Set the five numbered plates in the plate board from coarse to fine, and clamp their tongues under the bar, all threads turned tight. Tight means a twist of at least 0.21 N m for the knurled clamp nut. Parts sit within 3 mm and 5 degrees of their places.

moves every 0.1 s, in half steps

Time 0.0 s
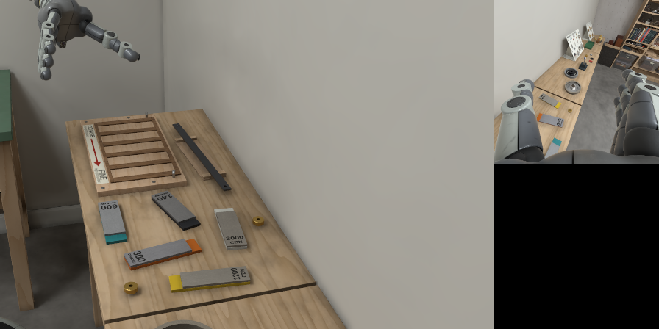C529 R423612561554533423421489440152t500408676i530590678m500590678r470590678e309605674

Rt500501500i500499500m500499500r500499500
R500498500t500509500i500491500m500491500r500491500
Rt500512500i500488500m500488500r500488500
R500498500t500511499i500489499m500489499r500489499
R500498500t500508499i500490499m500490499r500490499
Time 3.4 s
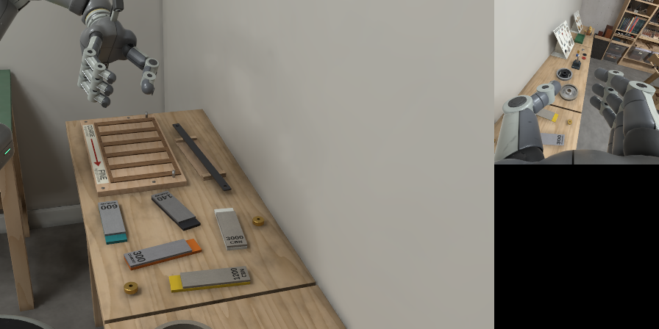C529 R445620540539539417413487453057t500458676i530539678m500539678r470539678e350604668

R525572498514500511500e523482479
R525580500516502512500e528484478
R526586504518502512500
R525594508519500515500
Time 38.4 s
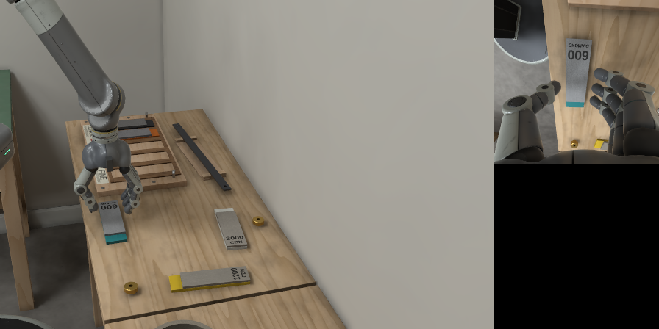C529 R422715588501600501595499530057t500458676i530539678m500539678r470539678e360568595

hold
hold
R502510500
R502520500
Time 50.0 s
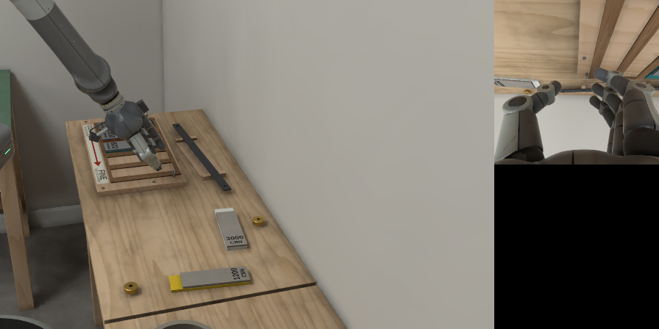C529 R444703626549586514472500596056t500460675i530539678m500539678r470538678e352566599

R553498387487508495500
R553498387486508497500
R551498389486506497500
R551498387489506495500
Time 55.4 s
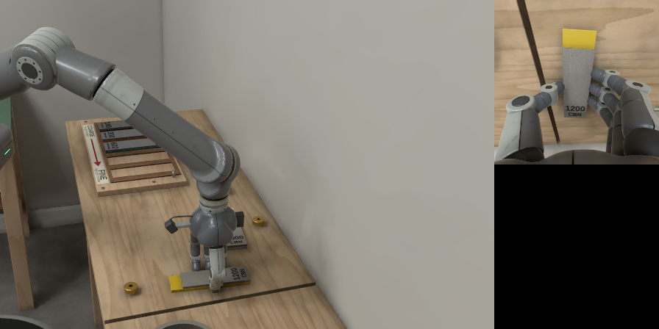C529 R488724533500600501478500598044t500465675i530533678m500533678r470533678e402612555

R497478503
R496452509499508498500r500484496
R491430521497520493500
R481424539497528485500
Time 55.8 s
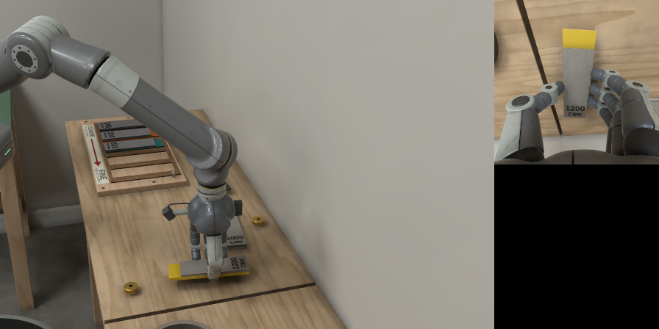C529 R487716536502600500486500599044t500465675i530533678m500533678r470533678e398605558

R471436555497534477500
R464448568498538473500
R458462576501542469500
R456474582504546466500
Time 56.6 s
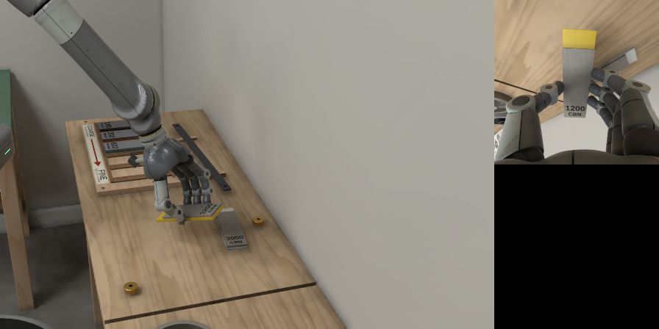C529 R470703569542591494551483584044t500465675i530533678m500532678r470533678e370573582

R460498583532552493500
R460496583533552499500
R463498580534554502500
R463498580534554502500
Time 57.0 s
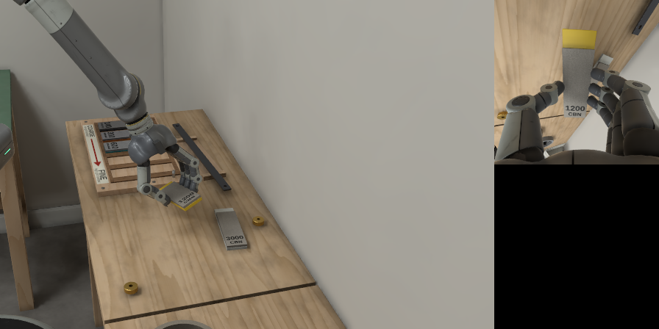C529 R462703588543590499579463550044t500465675i530532678m500532678r470532678e363569591

R463498580534552504500
R461498579534552504500
R461498579532554505500
R463496580532554505500
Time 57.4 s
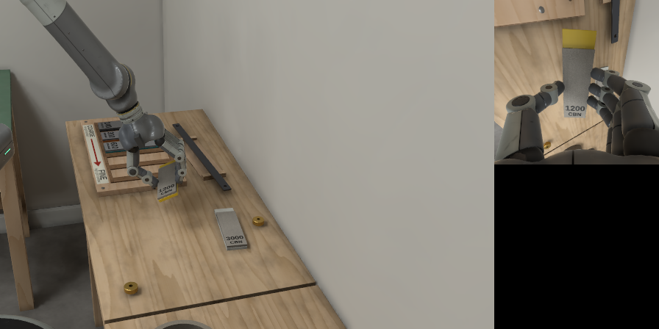C529 R453703605541591504591459503044t500465675i530532678m500532678r470532678e357567599

R463496582534552506500
R461498579533552508500
R462498575528550513500
R466496576525546518500
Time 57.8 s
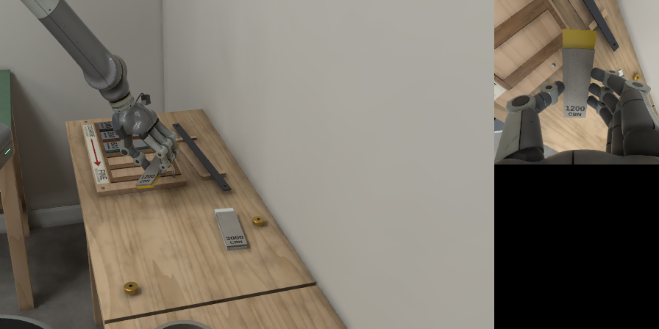C529 R445703623538592510585469458044t500465675i530532678m500532678r470532678e352566605

R468496577521546525500e492506543
R468498577516546530500
R464500584510546537500
R464502586503546540500
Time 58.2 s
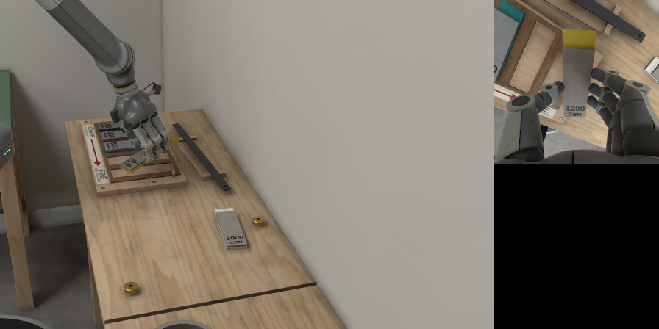C529 R437703641520597510568494427044t500465675i530532678m500532678r470533678e352569616

R465508588497546538500
R462518594493546537500
R464528586491538529500
R472538565494528515500
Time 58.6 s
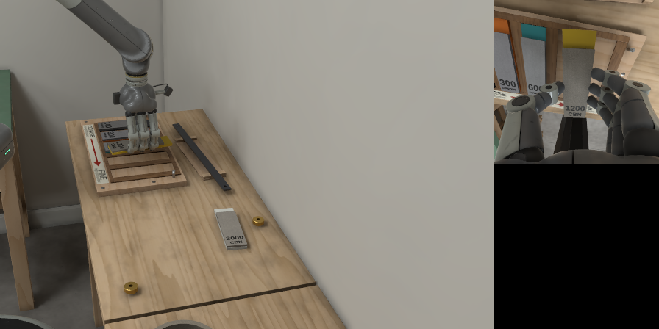C529 R428707661496600503539504408044t500465675i530532678m500532678r470533678e357577633

R481538539498518508500
R490532516
R499520504
hold
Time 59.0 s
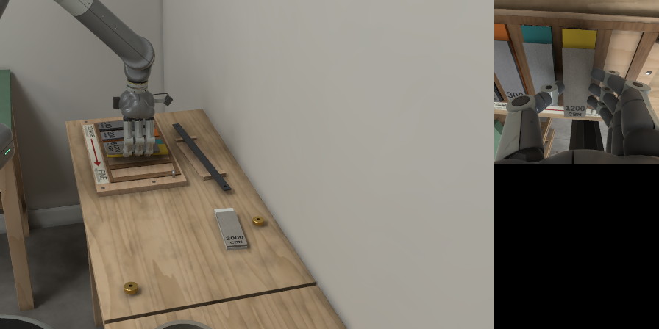C529 R425715666493600502531504405044t500465675i530532678m500532678r470533678e360581639

R500498498
hold
hold
hold
R499502498499502498500
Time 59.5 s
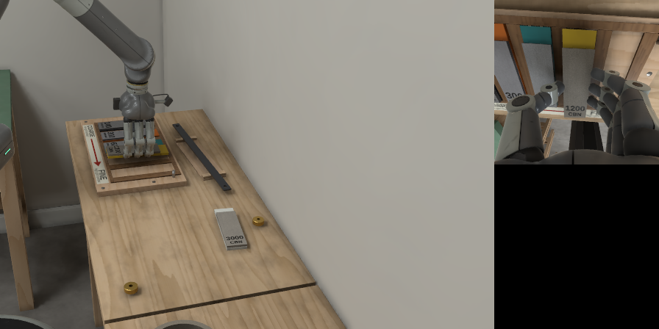C529 R425715666493600502532505405044t500465675i530532678m500532678r470533678e360581639

R499510498
R498510500
R500506498
R500504498
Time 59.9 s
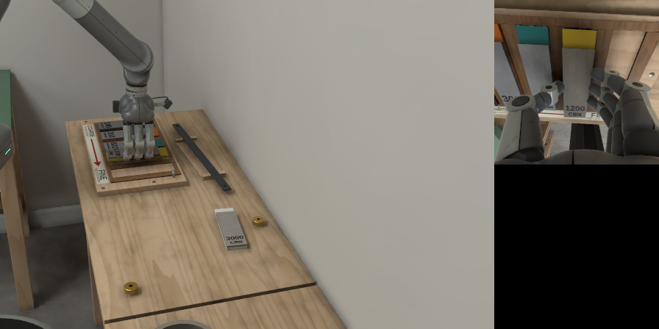C529 R425717666494600502531504405044t500465675i530532678m500532678r470533678e360582640

R502502499
R504498499
R505498497
R505498497
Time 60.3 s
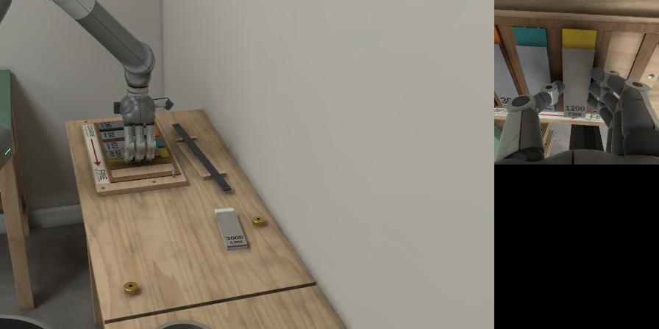C529 R426718666494600502531504405044t500465675i530532678m500532678r470533678e361583640

R504498499
R504498501499500498500
R502500500495500495500
R501500502495500495500
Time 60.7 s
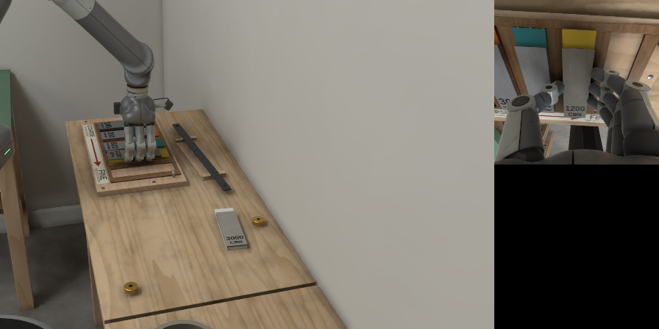C529 R426718666495600500531502405044t500465675i530532678m500532678r470532678e360583641

R501500502497502495500
hold
R502498500
hold
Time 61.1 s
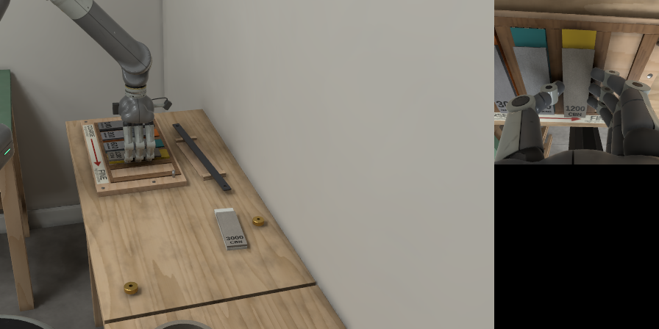C529 R426719666497600499531500405044t500465675i530532678m500532678r470533678e359583642

hold
hold
R500498500
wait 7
R500500500t500520494i500490498m500488497r500488497
Rt500506499i500497500m500497500r500497500
Rt500499500i500501500m500501500r500501500
Rt500498500i500502500m500502500r500502500
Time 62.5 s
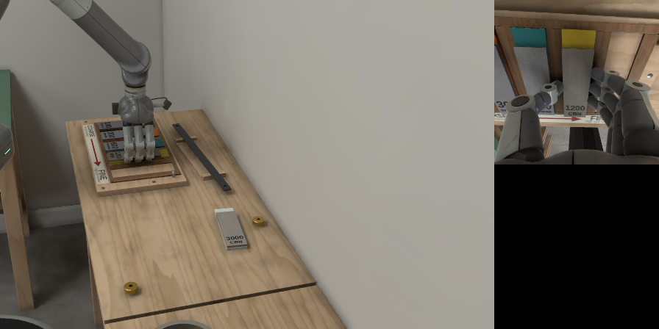C529 R426719666498600499531500405047t500464676i530533678m500534678r470534678e359583642

Rt500497500i500504500m500503500r500503500
Rt500496500i500505500m500505500r500505500
Rt500496500
Ri500504500
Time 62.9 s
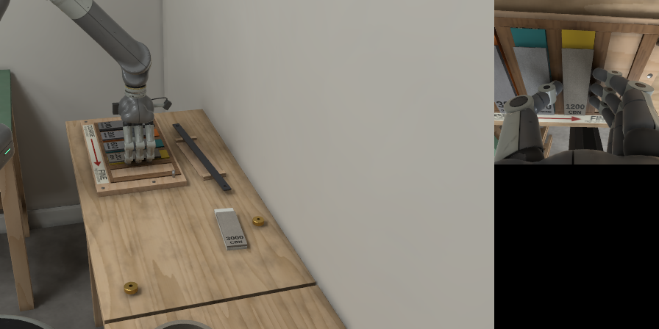C529 R426719666497600499530500405053t500461676i530537678m500538678r470538678e359583642

Rt500497500
Rt500497500
R500496500t500496501i500502501
R502480499500498500500i500501501
R508462492500496498500t500496500
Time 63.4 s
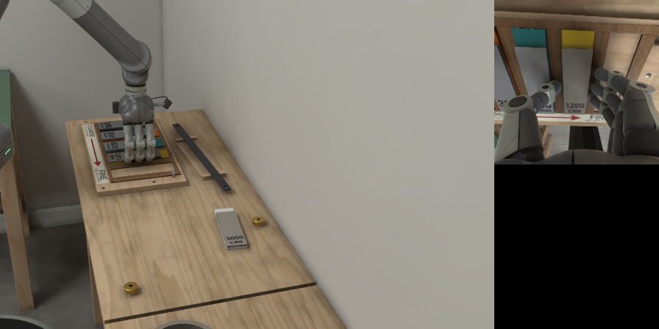C529 R426718666497600499531500405056t500459676i530540678m500539678r470539678e358582641

R520450474503490495500t500499500i500499500
R535446455507482487500t500501500
R553452432511470472500t500502500
R560464419513464460500
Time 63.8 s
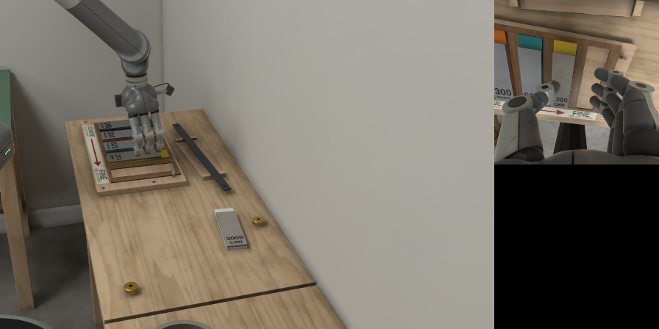C529 R434706657509599505545500411057t500458676i530540678m500539678r470539678e355575629

R549480429509470461500
R539492447503476468500
R535498457501478469500
R535498457499478471500
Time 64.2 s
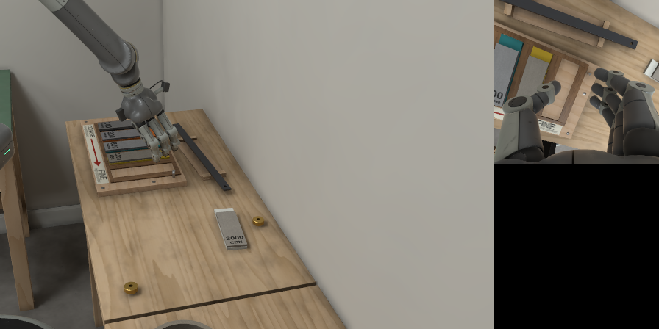C529 R445703644533594514562490422057t500458676i530540678m500539678r470539678e354569616

R530498458495482476500
R525500465494486482500
R523500471493486484500
R523500471491486486500
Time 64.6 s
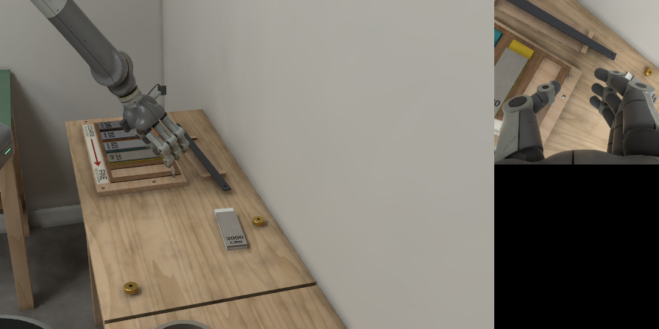C529 R451703636545588515569477431057t500458676i530540678m500539678r470539678e356568609

R524502469491486488500
R525502471493484486500
R540500450483476486500
R563498422468464488500
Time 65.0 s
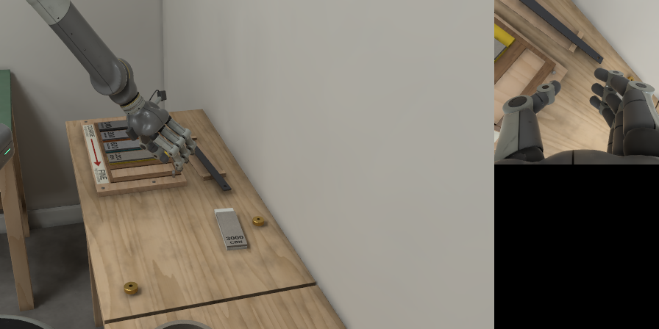C529 R456703629551585514573466441057t500458676i530540678m500539678r470539678e360569603

R578498413463456502500e546520498
R582500410461454518500e559530512
R580498412465456529500e573538505
R570502420473464537500
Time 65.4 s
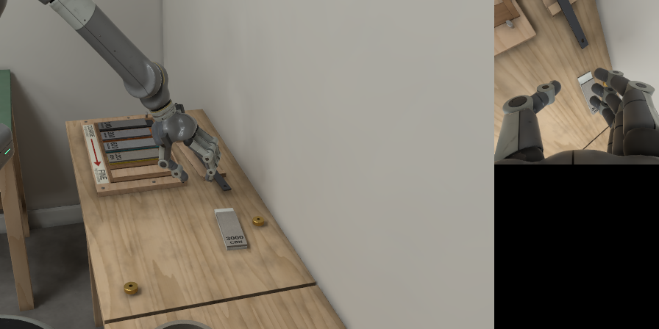C529 R475703608539592505591462484057t500459676i530540678m500539678r470539678e373575603

R562504428481468539500
R559508434487470536500
R556512437492474533500
R553520440496478528500
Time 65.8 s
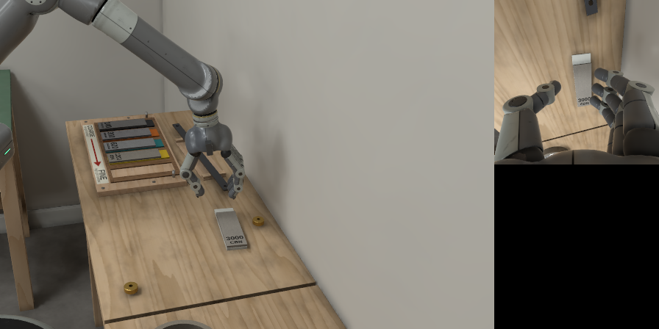C529 R488705592511599501599489510057t500459676i530540678m500539678r470539678e393590598

R547530449498480518500
R536538461500486510500
R520536478499494504500
R508526492
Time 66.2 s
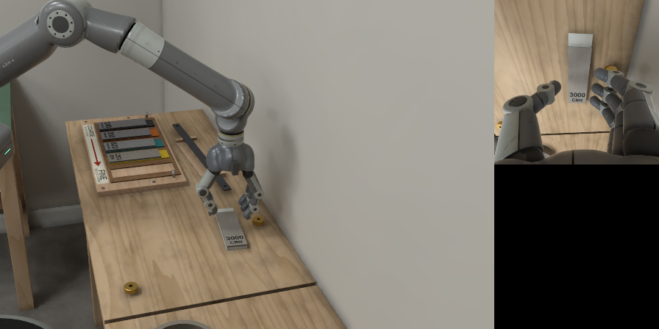C529 R496712583500600500598500521057t500459676i530540678m500539678r470539678e405604593

R502512500
R500502500
hold
hold
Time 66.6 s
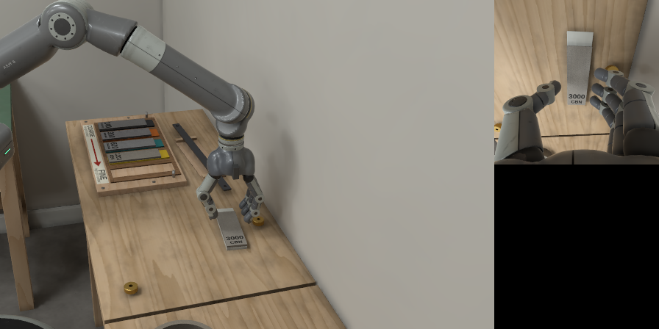C529 R496714583501600500598499521057t500459676i530540678m500539678r470539678e405604593

hold
R502510500
R504520501500498500500
R503530503
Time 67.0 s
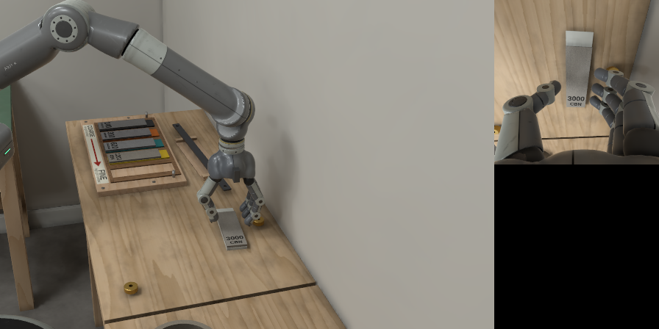C529 R496716584501600500598499522057t500459676i530540678m500539678r470539678e406606593

R503534503
R502532500
R500526500
R498520500
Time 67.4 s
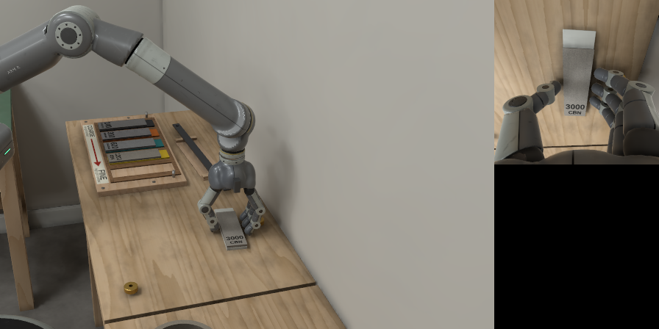C529 R497724584501600500598499522057t500459676i530540678m500539678r470539678e408609593

R500514500
hold
hold
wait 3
Rt500505500i500495500m500495500r500495500
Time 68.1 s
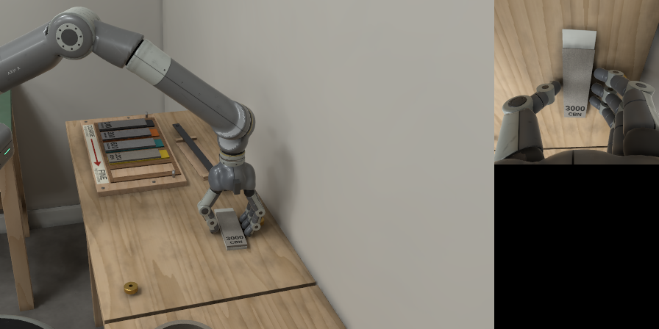C529 R497724584501600500598499522057t500458676i530539678m500539678r470539678e409610593

hold
Ri500495500m500495500r500495500
Rt500505500i500494500m500495500r500495500
Rt500506500i500494500m500499500r500499500
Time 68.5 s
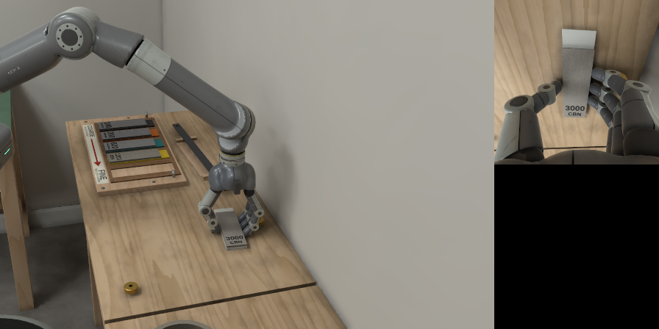C529 R497724584501600500598499522049t500461676i530534678m500533678r470533678e409610593

hold
Rt500501500i500499500m500499500r500499500
Rt500511497i500494498m500493498r500493498
Rt500522494i500488497m500487497r500487497
Rt500530490i500484496m500484496r500484496
R500496500i500484496
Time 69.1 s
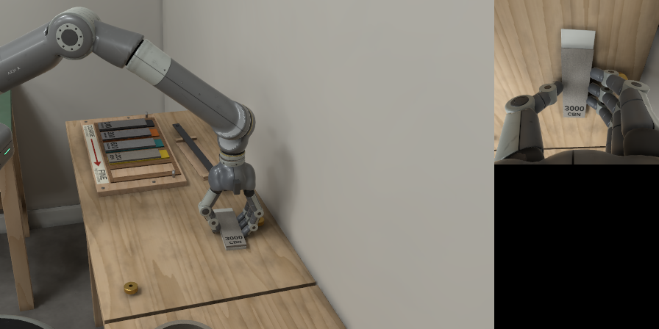C529 R497724584501600500598499522044t500463676i530531678m500531678r470531678e409610593

R498480501t500529490m500485496r500485496
R494456507501506496500
R485432513500514490500
R472428524502520484500
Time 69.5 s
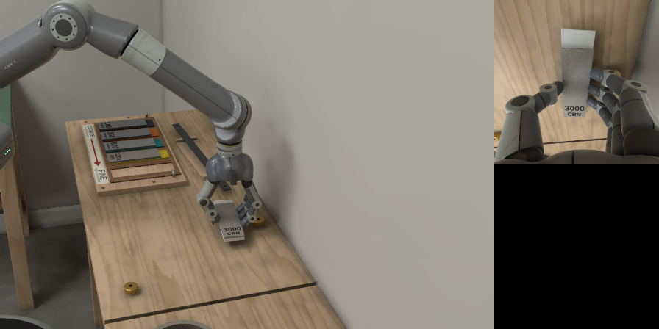C529 R495717585504600500599496517044t500464675i530531678m500531678r470531678e404603594

R458438538503526476500
R450450546505528470500
R444462548508530465500
R438472553513534462500
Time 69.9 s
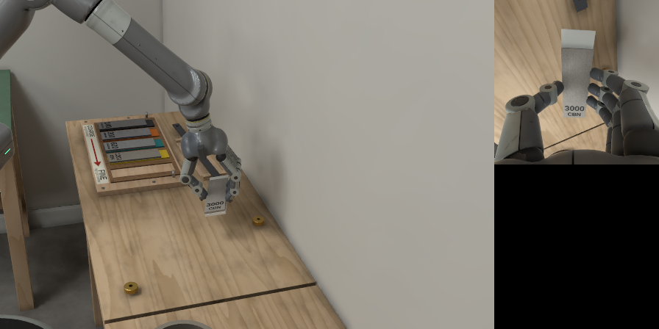C529 R485706595527596501596473495044t500464675i530531678m500531678r470531678e385583599

R433482558519536463500
R432488562526538467500
R427494565532542479500
R424496569535542490500
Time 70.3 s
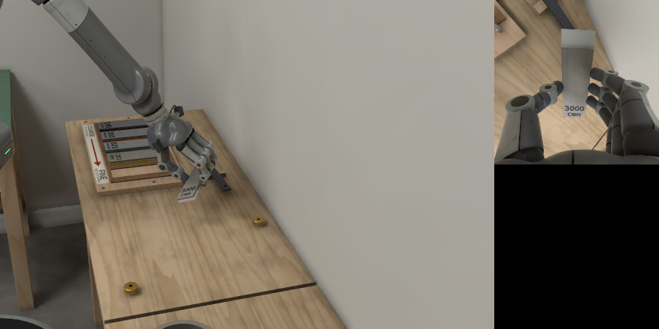C529 R472703607549587506582456465044t500464675i530531678m500531678r470531678e367572601

R436498561528536502500
R455498543520526513500
R469498538516520518500
R470496534513520522500e486500524
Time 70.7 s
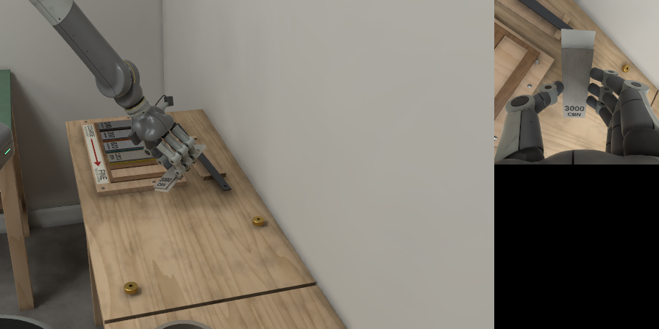C529 R459703620547588510570470435044t500464675i530531678m500531678r470531678e360569606

R459496546513526532500e489502528
R448498554511532542500
R447502560506534546500
R445504561501536548500
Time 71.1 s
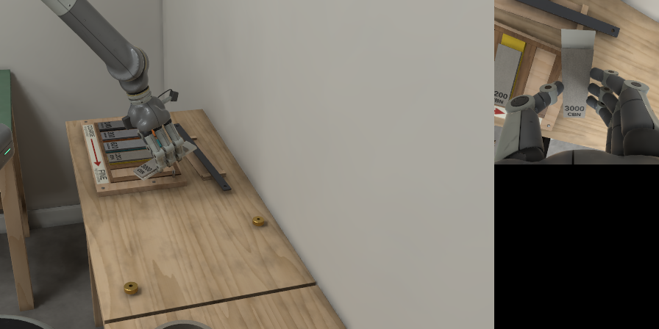C529 R448703632523597509557495418044t500464675i530531678m500531678r470531678e359570614

R440512564496536544500
R439520568493532539500
R448532558493526529500
R462538540494518515500
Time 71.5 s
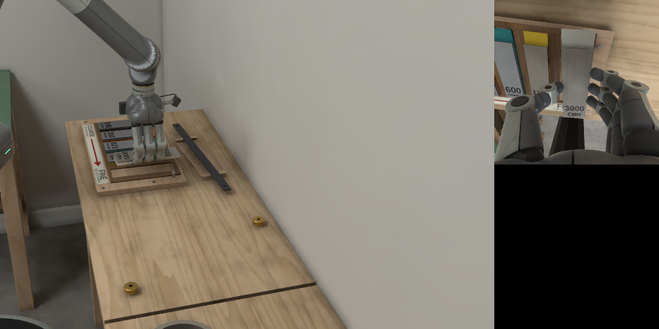C529 R434708645496600503535504406044t500464675i530531678m500531678r470531678e363576626

R479536522499508506500
R490526508500502502500
R498514500
R500502500
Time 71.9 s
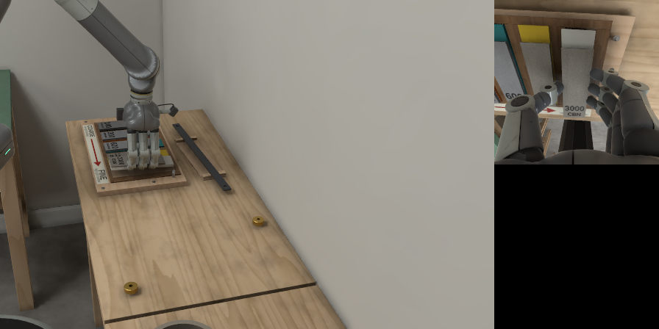C529 R431715648493600502531504405044t500464675i530531678m500531678r470531678e365579630

hold
hold
hold
R500504498
R500510498
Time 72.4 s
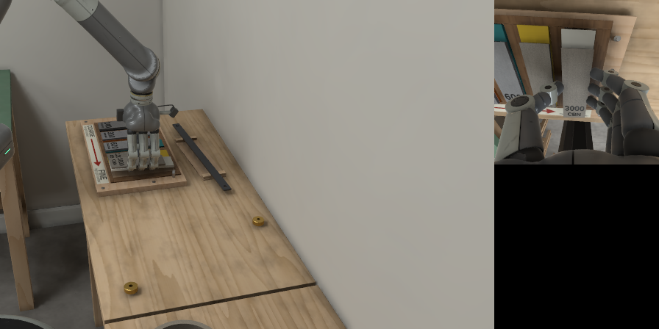C529 R431716648493600502531504405044t500464675i530531678m500531678r470531678e365579630

R500510500
R500506500
R500504498
R502502499
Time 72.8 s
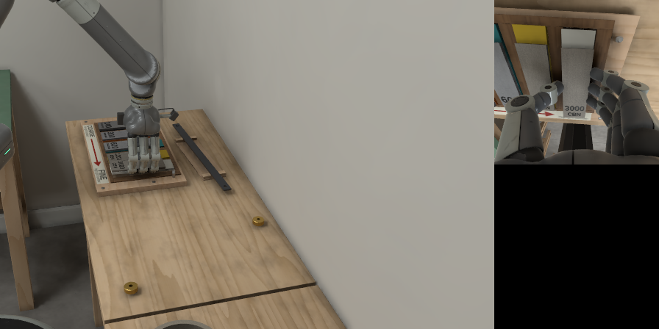C529 R431718648493600502531504405044t500464675i530531678m500531678r470531678e367580631

R504498499
R506496499
R504498499
R504498499
R504500499499500498500
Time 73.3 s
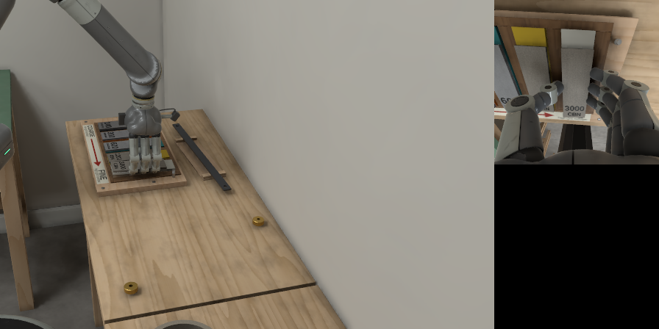C529 R432718648493600502531504405044t500464675i530531678m500531678r470531678e367581631

R504502501497500495500
R501502502495500495500
R501502502495500495500
hold
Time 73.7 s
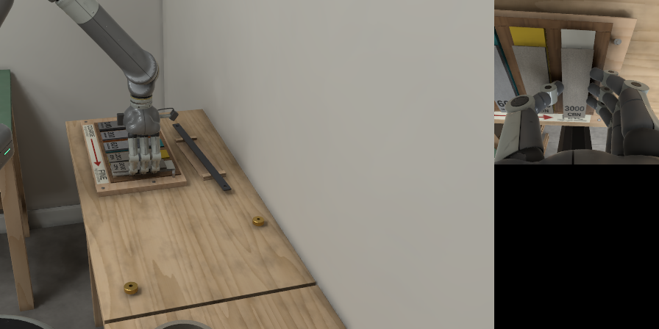C529 R432719648496600499531500405044t500464675i530531678m500531678r470531678e365581633

R504500501500500498500
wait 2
R504498501
hold
Ri500483495
hold
R500498500
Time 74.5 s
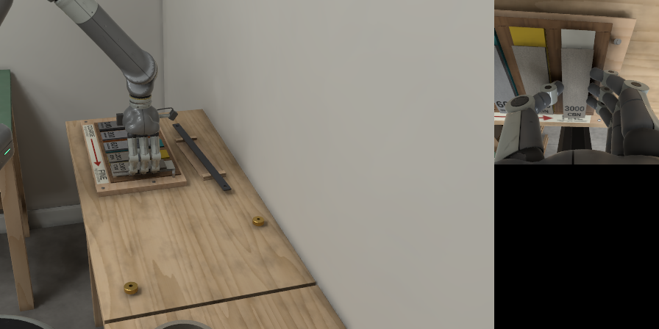C529 R432719648497600499531500405044t500464675i530531678m500531678r470531678e365580633

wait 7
Rt500527491i500484495
R500500500t500513497i500492498m500493499r500493499
Rt500499500i500500501m500501500r500501500
Rt500498500i500502500m500502500r500502500
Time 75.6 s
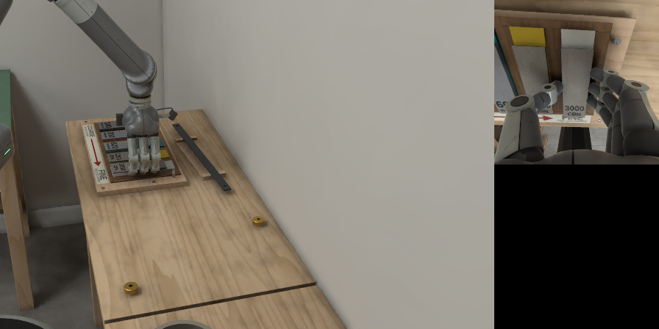C529 R432719648498600499531500405045t500463676i530531678m500532678r470532678e365580633

Rt500498500i500503500m500503500r500503500
Rt500497500i500504500m500504500r500504500
Rt500496500i500507500m500506500r500506500
Rt500497500
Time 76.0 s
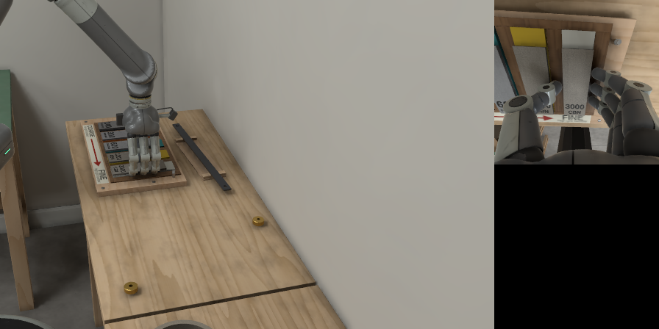C529 R432719648498600499531500405054t500460676i530536678m500537678r470537678e365580632

Ri500506500
hold
Ri500503500
R502490500
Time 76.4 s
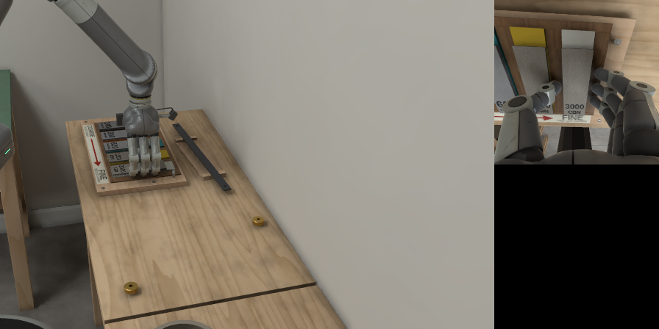C529 R432719648498600499531500405056t500459676i530540678m500539678r470539678e365580632

R505472503500498500500i500501500
R512456509503486495500i500499500
R521446515507468487500i500498500
R529448523510452476500
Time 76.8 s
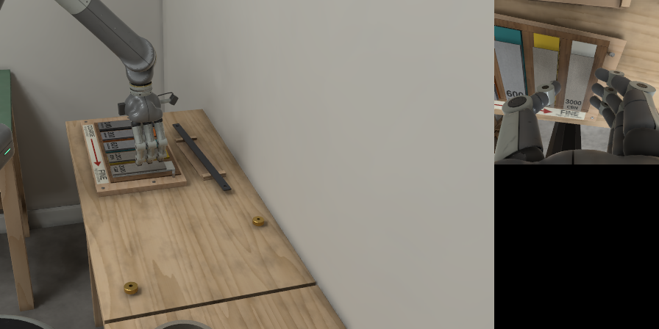C529 R435710650502600502543501410057t500459676i530541678m500539678r470539678e361576628

R540460532511440463500
R545474535507436461500
R549484538503434460500
R553492539497432469500
